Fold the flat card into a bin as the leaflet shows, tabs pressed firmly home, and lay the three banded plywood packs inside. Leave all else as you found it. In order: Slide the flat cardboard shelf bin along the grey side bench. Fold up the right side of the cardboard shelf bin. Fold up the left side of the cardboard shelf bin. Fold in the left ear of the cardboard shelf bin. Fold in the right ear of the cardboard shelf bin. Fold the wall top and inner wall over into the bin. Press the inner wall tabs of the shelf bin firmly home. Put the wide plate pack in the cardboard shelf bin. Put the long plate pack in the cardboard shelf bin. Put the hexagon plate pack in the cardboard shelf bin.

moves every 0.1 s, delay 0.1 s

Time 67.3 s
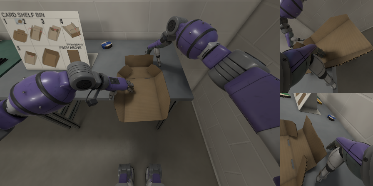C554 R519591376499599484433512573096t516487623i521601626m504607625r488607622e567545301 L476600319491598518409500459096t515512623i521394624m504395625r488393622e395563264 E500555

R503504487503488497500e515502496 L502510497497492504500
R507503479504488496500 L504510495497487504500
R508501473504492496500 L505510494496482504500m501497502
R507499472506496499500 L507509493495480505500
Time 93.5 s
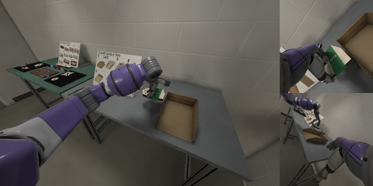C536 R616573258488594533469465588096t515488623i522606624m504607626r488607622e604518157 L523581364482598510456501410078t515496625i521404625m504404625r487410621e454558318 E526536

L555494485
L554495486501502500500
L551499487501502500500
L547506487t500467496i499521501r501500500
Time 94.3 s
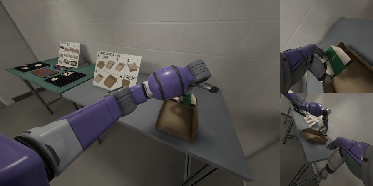C536 R615573258488594533469465588096t515488623i522606624m504607626r488607622e604518157 L558581355482598511453502412078t514496624i521404625m504404625r488410621e483555313 E526536

hold
hold
L500514500e497504500
L500528500
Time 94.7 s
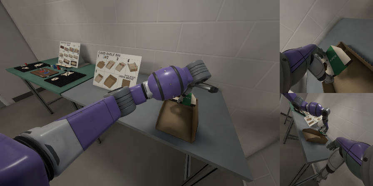C536 R616573258488594533469465588096t515488623i522606624m504607626r488607622e604518157 L558582355483598512452502412078t514496624i521404625m504404625r488410621e483555313 E526536

L500535501
L500534501
L501531501t503467496r500501501
L501527502
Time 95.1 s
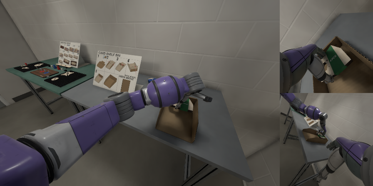C536 R616573258488594533469465588096t515488623i522606624m504607626r488607622e604518157 L558596355483598511453502412078t514496624i521404625m504404625r488410621e482562311 E526536

L502520503
L501513503r500503500
L501509502
L501506501
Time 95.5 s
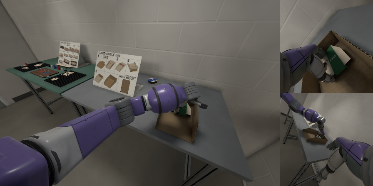C536 R616573258488594533469465588096t515488623i522606624m504607626r488607622e604518157 L558604357483598511452502412078t515497624i521404625m504404625r487410622e482564310 E526536

L500504500t501467496m501511500r501499500
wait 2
L500502500t500475498i499516501m500508500
L500501500499500500500t500491500i500505501m500503500r500500501
Lt500501500i500499500m500499500r500499500
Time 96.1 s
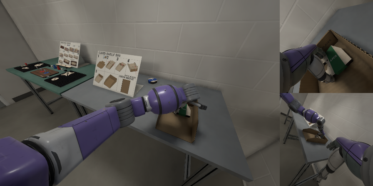C536 R616573258488594533469465588096t515488623i522606624m504607626r488607622e604518157 L559605357482598512453502412078t515497624i521404625m504404625r487410621e483565310 E526536

Lt500501500r500498500
Lt500501500i500498500m500498500r500497500
L500499500t500501500i500498500m500497500r500496500
L500488500t500506500i500495500m500494500r500491500
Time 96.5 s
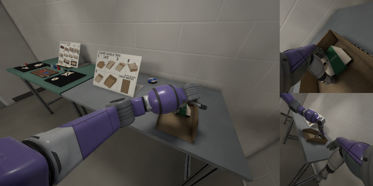C536 R616573258488594533469465588096t515488623i522606624m504607626r488607622e604518157 L559605357482598512453502412084t515500624i521401625m504402625r487409621e483564310 E526536

L499474500t500511500i500494499m500492500r500486500
L498460500r500491500e499480508
L494454499m500495499r500494500e495478510
L478460496500504498500i500501501
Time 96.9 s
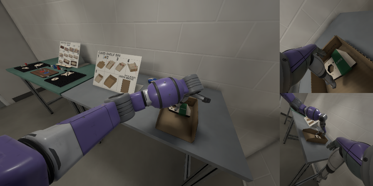C536 R616573258488594533469465588096t515488623i522606624m504607626r488607622e604518157 L558590357483598512453502412096t515510623i521395624m504394625r487397621e482558313 E526536

L460473492500509496500m500501500
L447482491501511494500m500503500
L443489490500511494500
L442491489500512495500
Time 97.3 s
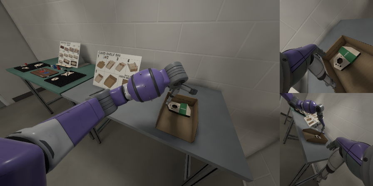C536 R616573258488594533469465588096t515488623i522606624m504607626r488607622e604518157 L538581353492599515441508420096t515510623i521398625m504396625r487396621e457561317 E526536

L443491488500512495500e427501493
L443492489500511494500e427496487
L443492490500511494500e427492480
L442492490500512494500
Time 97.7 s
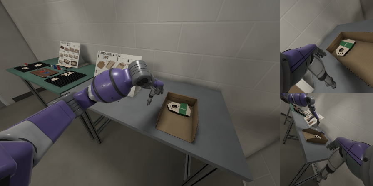C536 R616573258488594533469465588096t515488623i522606624m504607626r488607622e604518157 L515577348504598517429514431096t515510623i521398625m504396625r487396621e426560311 E526536

L443491489500512494500
L442491489500512494500
L443491489500512495500
L445492489500512495500
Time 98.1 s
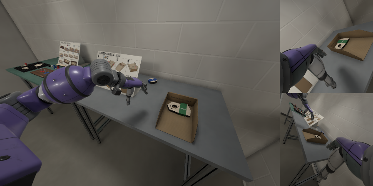C536 R616573258488594533469465588096t515488623i522606624m504607626r488607622e604518157 L491573343514598516419521445096t515510623i521398625m504396625r487396621e397547294 E526536

L447492489499511494500
L449491492500510494500e473432451
L451491494501509495500e483459457
L448491495500509495500e486484461
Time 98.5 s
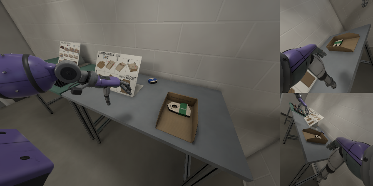C536 R615573258488594533469465588096t515488623i522606624m504607626r488607622e604518157 L470570339524596514413528458096t515510623i521398625m504396625r487396621e383521273 E526536

L446491493500510494500
L455493493500509494500
L476496496
hold
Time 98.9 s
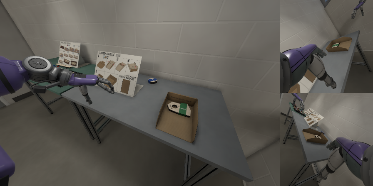C536 R616573258488594533469465588096t515488623i522606624m504607626r488607622e604518157 L453567336532594512412534468096t515510623i521398625m504396625r487396621e380520262 E526536

hold
L500500501500500500500
hold
hold
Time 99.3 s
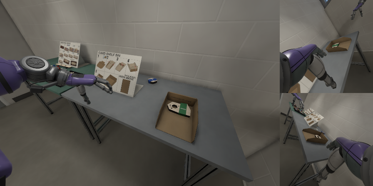C536 R616573258488594533469465588096t515488623i522606624m504607626r488607622e604518157 L453567336532594511412534468096t515510623i521398625m504396625r487396621e380520262 E526536

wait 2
B500502500
B501504500
B501505500
B501506501
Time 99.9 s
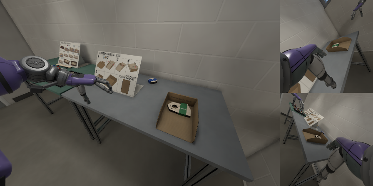C536 R616573258488594533469465588096t515488623i522606624m504607626r488607622e604518157 L453567336532594511412534468096t515510623i521398625m504396625r487396621e380520262 E526536

B502507501
B502508500
B502510500
B502511501
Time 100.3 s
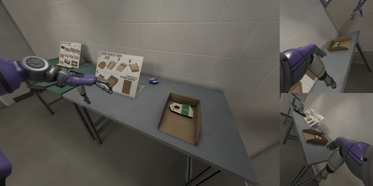C536 R616573258488594533469465588096t515488623i522606624m504607626r488607622e603518157 L453567336532594511412534468096t515510623i521398625m504396625r487396621e379520262 E526536

B503512501
B503513500
B503515500
B503516501
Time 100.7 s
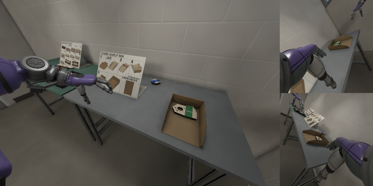C536 R616573258488594533469465588096t515488623i522606624m504607626r488607622e603518157 L453567336532594511412534468096t515510623i521398625m504396625r487396621e379520262 E526536

B503517501
B504517501
B504519501
B504520501
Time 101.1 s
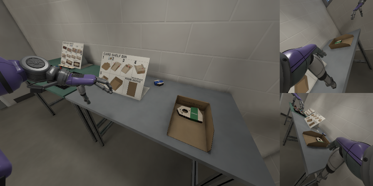C536 R616573258488594533469465588096t515488623i522606624m504607626r488607622e603518158 L453567336532594511412534468096t515510623i521398625m504396625r487396621e379520263 E526536

B504522501
B505523501
B505523501
B505524501
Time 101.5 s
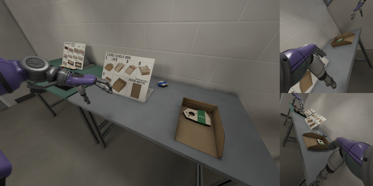C536 R616573258488594533469465588096t515488623i522606624m504607626r488607622e603518158 L453567336532594511412534468096t515510623i521398625m504396625r487396621e379520263 E526536

B505525502
B506527502
B506528501
B506529501
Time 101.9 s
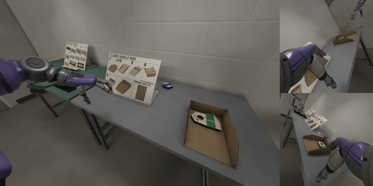C536 R616573258488594533469465588096t515488623i522606624m504607626r488607622e603518158 L453567336532594511412534468096t515510623i521398625m504396625r487396621e379520263 E526536

B506529501
B506530502
B506531502
B507532502
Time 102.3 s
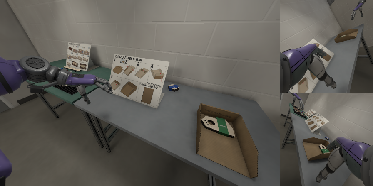C536 R615573258488594533469465588096t515488623i522606624m504607626r488607622e602518158 L453566336532594511411534468096t515510623i521398625m504396625r487396621e378520263 E526536

B507532501
B507534501
B507535502
B507535502
